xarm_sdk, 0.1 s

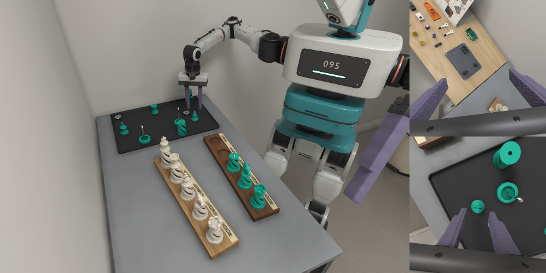R 171 -537 881, 0 0 -100, 43 -90 0, 46. L 701 186 1220, 55 -14 -82, 38 -83 40, 128. Camera 1008 80 1506, -65 -44 -62, -55 84 -1
right.set_servo_cartesian([171.2, -536.6, 880.7, 179.9, 0.0, 25.7])
right.set_gripper_position(302)
left.set_servo_cartesian([701.1, 186.3, 1220.4, 154.0, -24.0, 35.5])
left.set_gripper_position(850)

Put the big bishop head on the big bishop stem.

right.set_servo_cartesian([171.4, -536.4, 873.9, 179.8, 0.1, 25.7])
left.set_servo_cartesian([701.2, 186.2, 1220.2, 154.0, -23.9, 35.5])
